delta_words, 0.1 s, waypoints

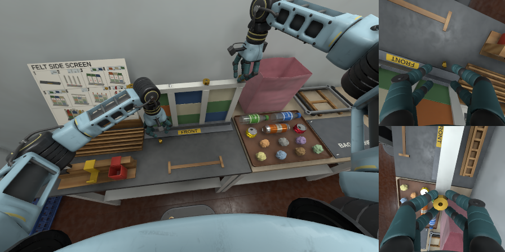R 216 333 486, 0 100 0, -29 0 96, 12, tips 19 -14 131, 19 14 131, -19 14 131, -19 -14 131. L -135 501 331, 0 100 0, -90 -1 -43, 34, tips 19 25 131, 19 -25 131, -19 -25 132, -19 25 131. Base. Head -6 55. Camera 659, 0 82 58, 100 0 0

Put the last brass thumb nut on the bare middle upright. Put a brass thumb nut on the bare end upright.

R right 0 open 1i500499500m500499500r500499500 L left 10 down 60 away 2 tipaway 2 cw 1 open 1t500500500i500500500m500500500r500500500 B500500500
